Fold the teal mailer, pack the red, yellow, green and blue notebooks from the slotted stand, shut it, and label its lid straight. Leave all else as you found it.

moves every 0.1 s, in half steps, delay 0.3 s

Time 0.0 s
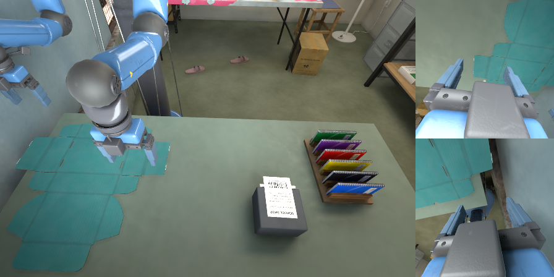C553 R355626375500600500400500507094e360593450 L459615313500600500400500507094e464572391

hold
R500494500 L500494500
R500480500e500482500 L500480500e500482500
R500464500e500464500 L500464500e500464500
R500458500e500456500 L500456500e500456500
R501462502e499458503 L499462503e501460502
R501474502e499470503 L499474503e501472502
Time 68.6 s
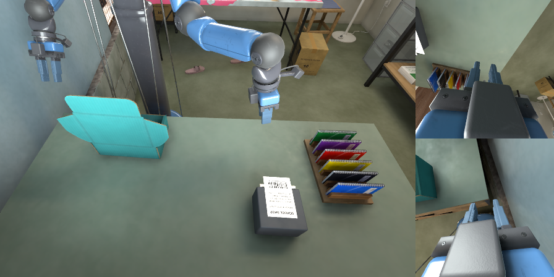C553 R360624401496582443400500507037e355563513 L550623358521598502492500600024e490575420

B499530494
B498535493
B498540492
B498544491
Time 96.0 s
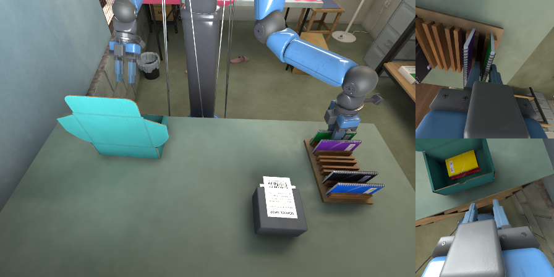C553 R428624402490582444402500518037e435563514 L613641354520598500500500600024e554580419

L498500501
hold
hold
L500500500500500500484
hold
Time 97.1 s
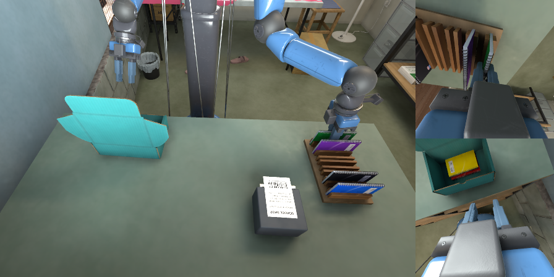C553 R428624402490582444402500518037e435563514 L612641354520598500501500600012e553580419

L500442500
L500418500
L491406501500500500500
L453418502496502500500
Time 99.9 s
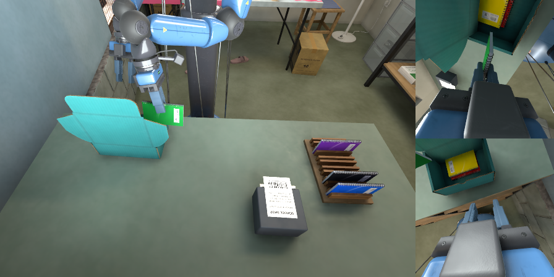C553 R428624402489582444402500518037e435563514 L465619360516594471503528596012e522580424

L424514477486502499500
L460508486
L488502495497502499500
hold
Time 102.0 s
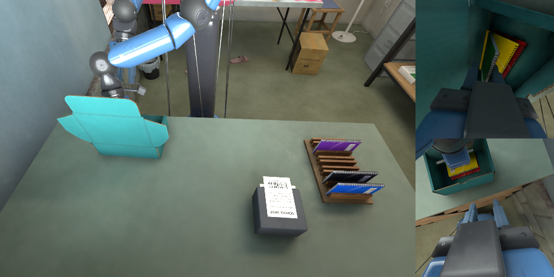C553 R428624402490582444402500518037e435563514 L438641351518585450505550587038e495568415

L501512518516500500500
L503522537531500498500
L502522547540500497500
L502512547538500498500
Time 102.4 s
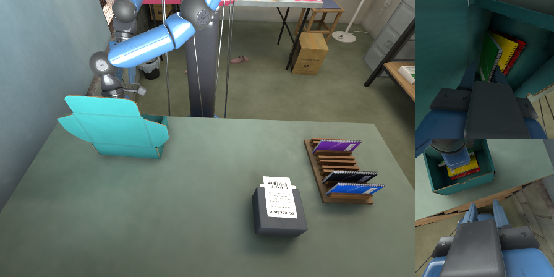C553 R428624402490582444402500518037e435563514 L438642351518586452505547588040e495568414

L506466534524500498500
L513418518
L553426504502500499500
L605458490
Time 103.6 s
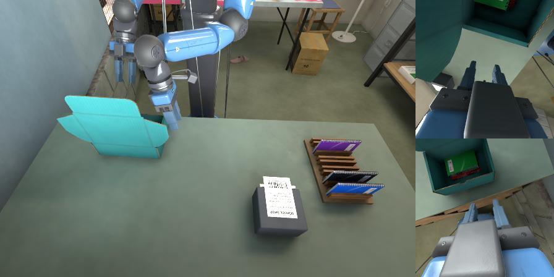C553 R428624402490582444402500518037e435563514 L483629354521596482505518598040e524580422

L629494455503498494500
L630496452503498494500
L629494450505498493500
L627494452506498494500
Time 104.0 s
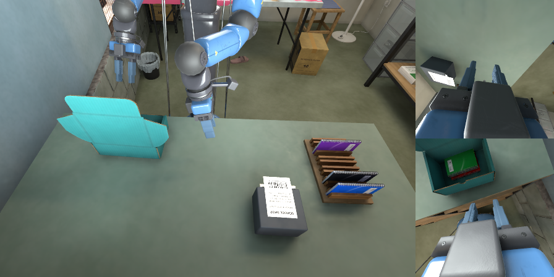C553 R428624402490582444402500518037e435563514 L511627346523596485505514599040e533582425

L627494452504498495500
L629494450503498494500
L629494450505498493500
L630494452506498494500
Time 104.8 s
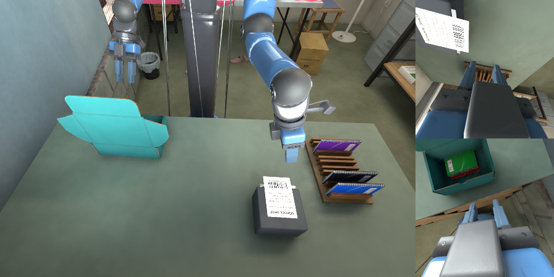C553 R428624402490582444402500518037e435563514 L567625324529596494503505600040e542578409

L630490452503500494500
L626492454504500495500
L597508464
L560530479501500497500
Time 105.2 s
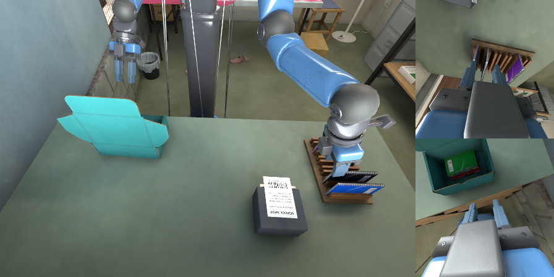C553 R428624402490582444402500518037e435563514 L595624314532595498502502600040e552571394

L529528490
hold
hold
hold
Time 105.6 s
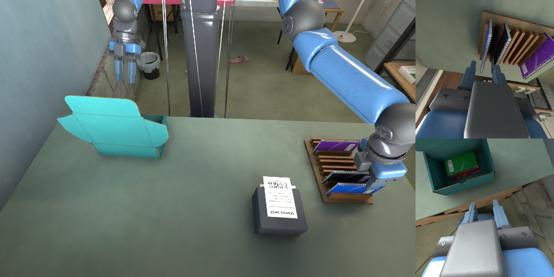C553 R428624402490582444402500518037e435563514 L613628307533594500502499600040e563560381

hold
hold
hold
L502500499
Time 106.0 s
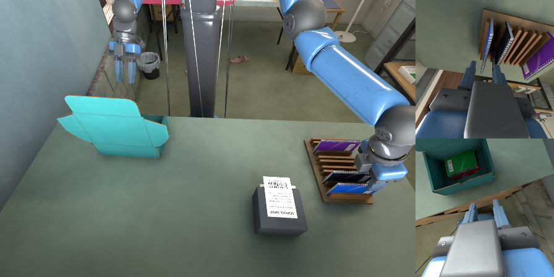C553 R428624402490582444402500518037e435563514 L613628307534594499502500600040e563559381

hold
hold
L504526500500500500484
L507552496500502500500
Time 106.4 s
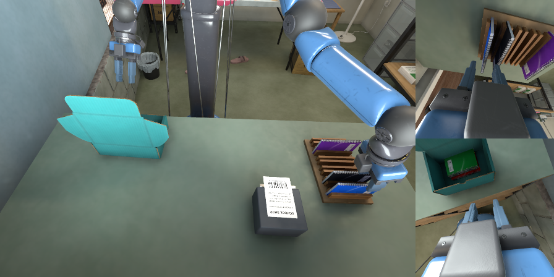C553 R428624402490582444402500518037e435563514 L613628307534594499502500600040e563559380

L507560496
L503552498
L500530500
L498508501
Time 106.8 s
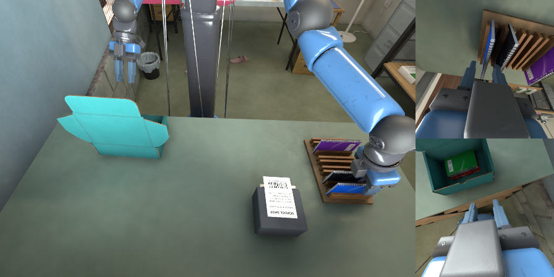C553 R428624402490582444402500518037e435563514 L614636307534594499503500600034e565556378

hold
L498498501
hold
hold
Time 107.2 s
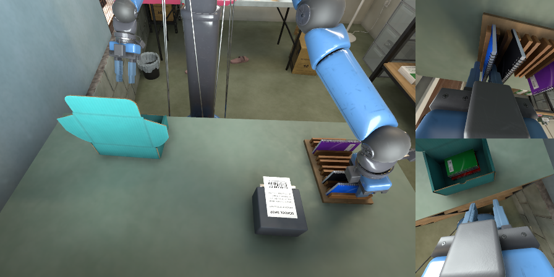C553 R428624402490582444402500518037e435563514 L614642307534594499503500600024e567551373

hold
L500500500500500500485
hold
hold
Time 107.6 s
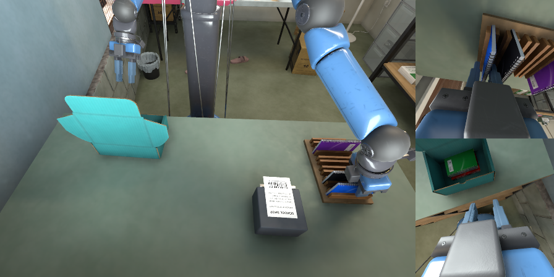C553 R428624402490582444402500518037e435563514 L614641307534594499503500600024e567551373

hold
hold
hold
hold
L500500500500502500496
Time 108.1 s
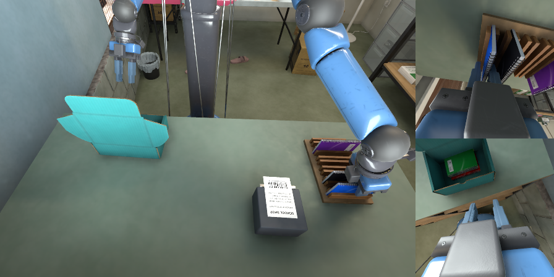C553 R428624402490582444402500518037e435563514 L614641307534594499503500600013e567551373

L500484500
L500454500
L498426501
L495404503
L478408510497500499500
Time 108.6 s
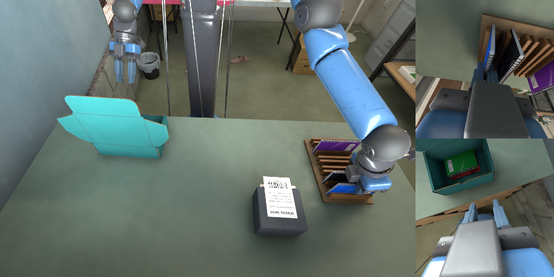C553 R428624402490582444402500518037e435563514 L614640307534594499503500600012e566553375

L445434525493498500500
L417458537489500502500
L398474543487500501500
L385486549485500502500
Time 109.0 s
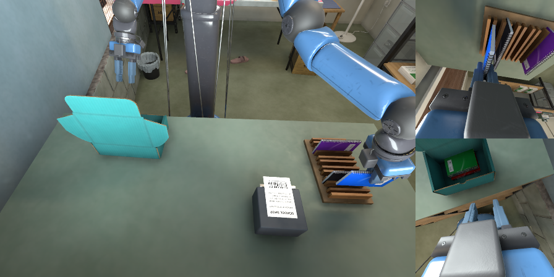C553 R428624402489582444402500518037e435563514 L612622307534594497504502600012e562562383

L378492553485500502500
L375496552488500503500
L374498550489500502500
L376500549489500502500
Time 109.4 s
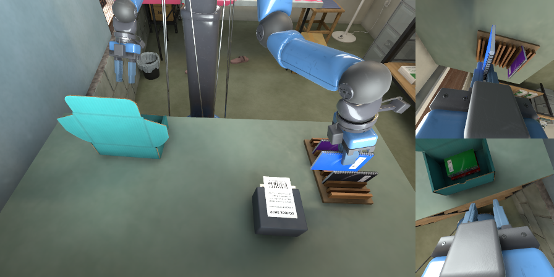C553 R428624402489582444402500518037e435563514 L591615317533593487504512599012e550574400

L375502547492500502500
L375504547493500504500
L373504548495500503500
L372504547495500503500
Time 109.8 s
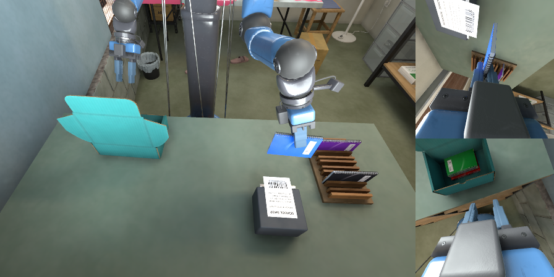C553 R428624402489582444402500518037e435563514 L563614328533592478504521598012e541581418

L372506547
L372508547497500502500
L371508545497500502500
L372508542497500502500
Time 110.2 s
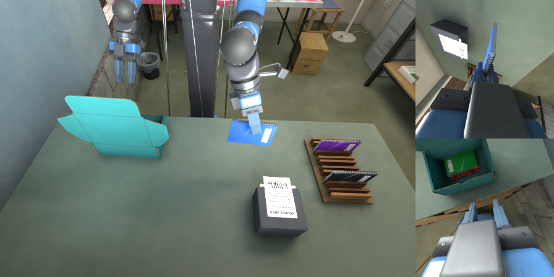C553 R428624402489582444402500518037e435563514 L535614339531591474503526596012e537583428

L371508541498502504500
L368510540498502504500
L367510538497500502500
L367510534
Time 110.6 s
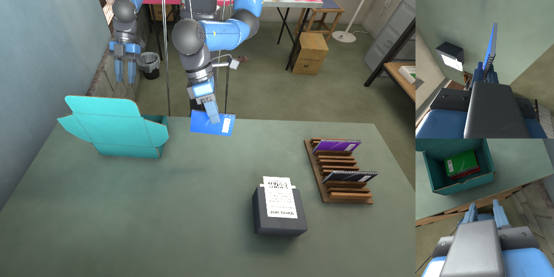C553 R428624402489582444402500518037e435563514 L507616349531591471503529596012e534583429

L365512526496500500500
L365514519494502501500
L367516501493502500500
L369518486492500498500
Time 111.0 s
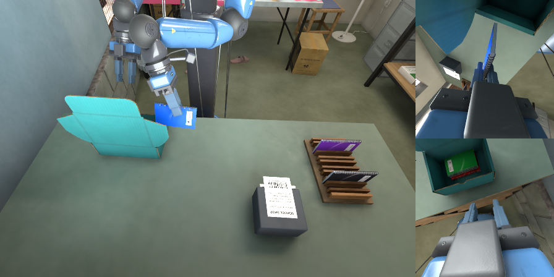C553 R428624402489582444402500518037e435563514 L479618357530590469503532595012e523580424

L389516477490502499500
L412514472492502498500
L449508481496502500500
hold
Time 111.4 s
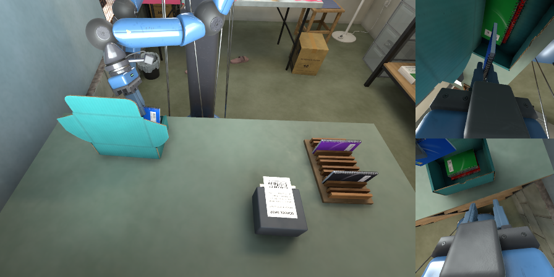C553 R428624402489582444402500518037e435563514 L450621358532588464504537593012e502572417

L500500500
hold
hold
hold
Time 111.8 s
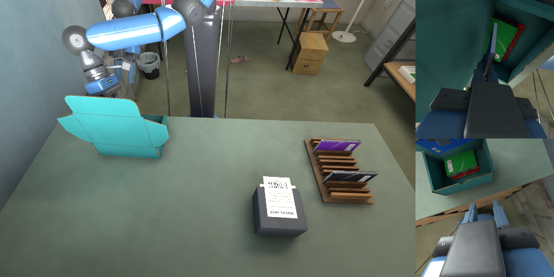C553 R427624402490582444402500518037e435563514 L438623354532586460506540591012e491565413

L496500500
hold
hold
hold
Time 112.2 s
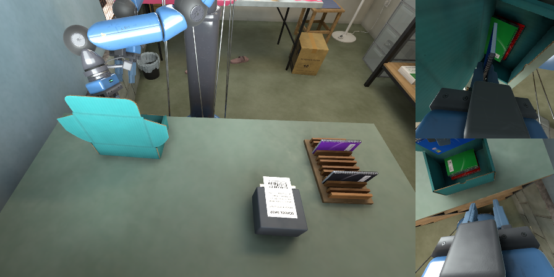C553 R428624402490582444402500518037e435563514 L438623354531586460506540591012e491565413

L500522496496500500500
L498548489491500501500
L497558488489500502500
L496556486489500502500
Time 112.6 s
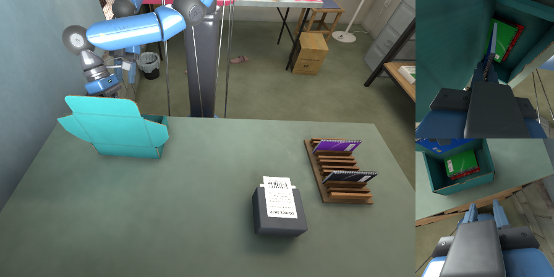C553 R428624402490582444402500518037e435563514 L438623354532586460506540591012e491564413

L497548488491500501500
L498532492494500501500
L501516497
hold
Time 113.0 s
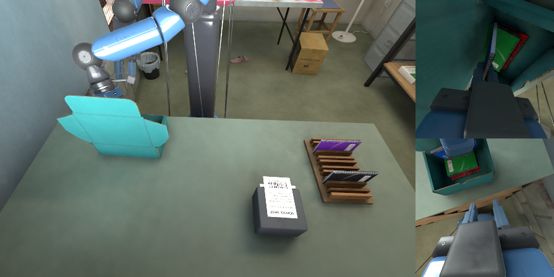C553 R428624402490582444402500518037e435563514 L437635351532583454506547588012e487562412

hold
L500500500500500500500
hold
hold
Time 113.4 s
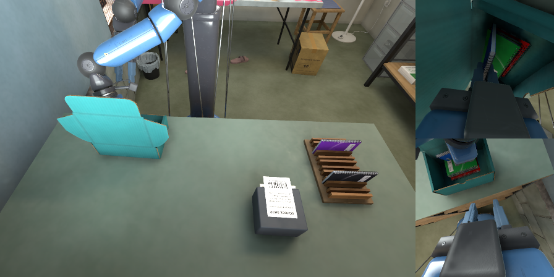C553 R428624402490582444402500518037e435563514 L437640350531581451505550587012e485559411

R500500500500500500503 L500500500500500500528
hold
L500500500
hold
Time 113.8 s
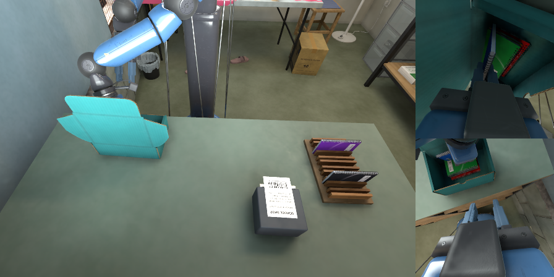C553 R428624402490582444402500518037e435563514 L437640350531581451506550587012e485559411

hold
hold
L499502503503500501500
L501512518516500500500
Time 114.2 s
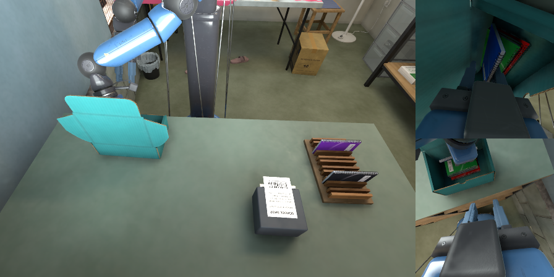C553 R428624402490582444402500518037e435563514 L437640350531581451506550586040e484559411

L502522536531500498500
L502524547540500497500
R499498498 L502516547538500498500
R496486489502500499500 L500488532523498500500
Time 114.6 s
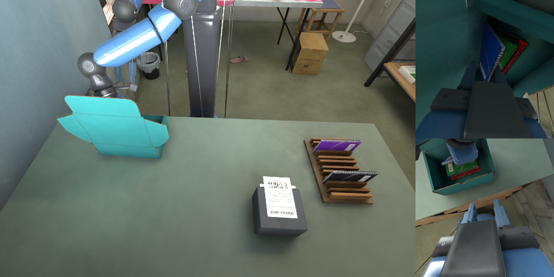C553 R428624402490582444402500518040e435563514 L437641352531584455506545589040e484559410

R492476479506500499500 L500460516505494501500
R491472477507500500500 L502446511498494504500
R490468476506500499500 L508444509496492505500
R488460468508500498500 L534456506493484508500
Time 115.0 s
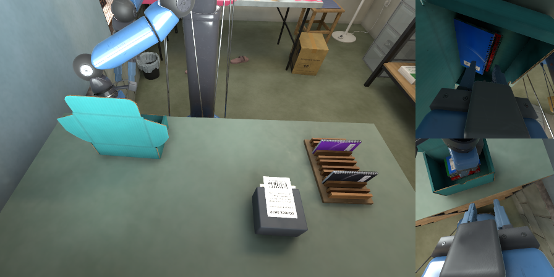C553 R427623401490582444402500518040e436564513 L437643361532592478505522597040e484557408

R482450457511500498500 L561468501487476514500
R482446453513500499500 L576474500484470516500
R483448455512500497500 L590472499483466519500
R485452458511500498500 L606466499483460522500
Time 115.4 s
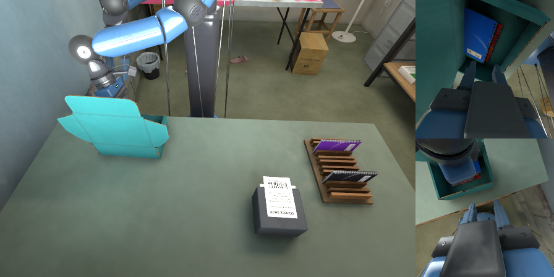C553 R425616395491585449402500518040e440570504 L440632363530593477497525597040e493566413

R487464470509500499500 L617462499483456526500
L623460500482454529500
R500496500 L624460502482452529500
L624458502483450531500
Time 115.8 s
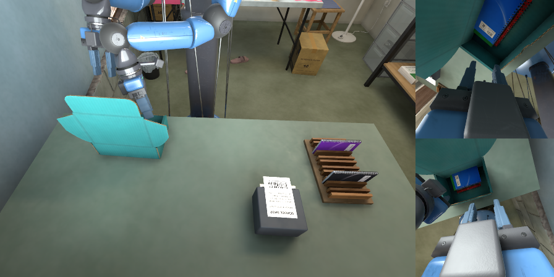C553 R421604385492590457402500518040e439579484 L460625363521594473468533589040e514578422

L626458501486450531500
L626458498489452532500
L626458498490452534500
L625458499490452534500
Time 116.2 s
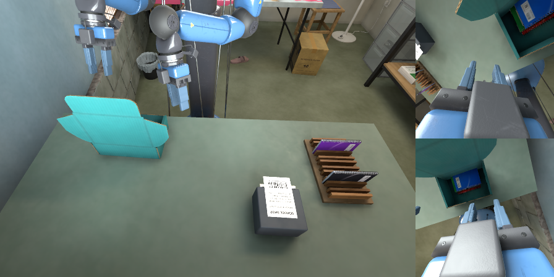C553 R420602383492591458402500518040e438580480 L486616363510594467432531567040e537583435

L611462500493456532500
L593468501495464526500
L563478500496476516500
L527490498499488505500
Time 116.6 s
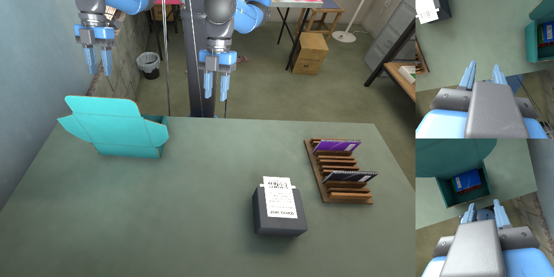C553 R420602383492591458402500518040e438580480 L514607363498592462408513536040e548581453

hold
hold
L502502499
L503500501 B499498500
